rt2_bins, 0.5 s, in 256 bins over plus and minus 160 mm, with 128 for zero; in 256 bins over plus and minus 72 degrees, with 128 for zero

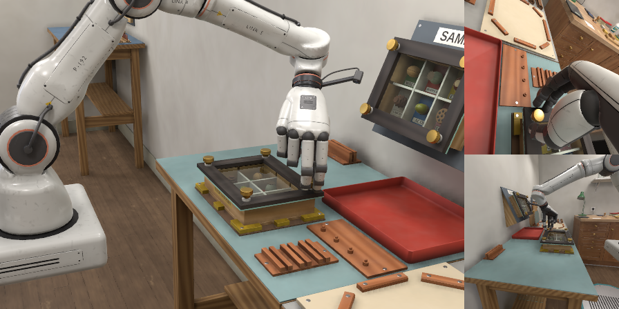R 624 -142 93, -1 2 -100, -49 -87 -1, 32, tips 21 40 177, 34 93 178, 9 93 178, -14 56 89, -30 56 80. Base. Camera 14 -1145 555, 37 87 -33, 92 -39 1

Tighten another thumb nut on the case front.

0 126 128 128 127 128 220 196 128 128 128 128 128 128 128 128 128 128 128 131 127 128 130 128 128 128
